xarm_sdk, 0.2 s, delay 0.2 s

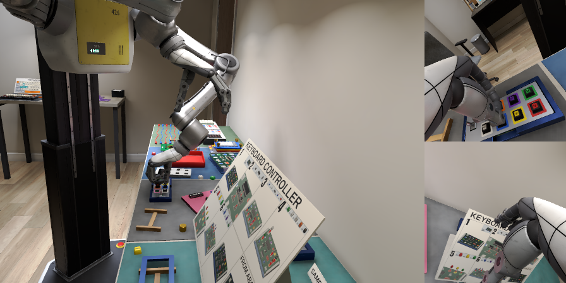R 623 -99 355, 5 3 -100, 91 41 6, 104, tips 9 -10 133, 25 112 135, 7 113 135, -11 113 131. L 374 7 30, -8 -5 -100, 67 74 -9, 0, tips 19 -44 123, 20 -58 124, 7 -47 73, -11 -45 65. Base. Camera 1036 -698 480, -51 81 -28, 84 54 6
right.set_servo_cartesian([622.6, -99.0, 354.6, 176.7, -0.2, 114.0])
right.set_gripper_position(850)
right.move_thumb(8.8, -10.0, 133.1)
right.move_index(24.9, 112.2, 134.9)
right.move_middle(6.5, 112.7, 135.3)
right.move_ring(-11.4, 113.1, 131.3)
left.set_servo_cartesian([373.6, 6.8, 29.8, -174.6, -1.5, 137.7])
left.set_gripper_position(0)
left.move_thumb(18.5, -44.2, 122.9)
left.move_index(19.6, -57.9, 124.4)
left.move_middle(7.4, -47.0, 72.7)
left.move_ring(-10.9, -44.8, 64.8)
base.move(0.0, 0.0, 0.0)

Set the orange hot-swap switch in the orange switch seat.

right.set_servo_cartesian([622.5, -98.7, 354.7, 176.7, -0.2, 114.0])
left.set_servo_cartesian([372.9, 5.5, 26.3, -174.8, -4.8, 137.7])
left.move_thumb(18.5, -48.0, 120.8)
left.move_index(20.3, -53.8, 122.4)
left.move_middle(7.3, -47.1, 72.9)
left.move_ring(-10.9, -44.8, 64.9)
